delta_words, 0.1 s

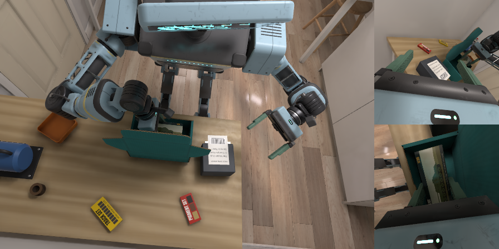R -37 767 310, 34 94 -10, -9 -7 -99, 56. L 297 689 246, -79 23 -56, -61 -28 74, 110. Base. Camera 888, 7 92 40, 100 -8 0

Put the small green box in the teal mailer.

R left 1 down 3 near 1 tipaway 0 close 5 L right 0 B500500500
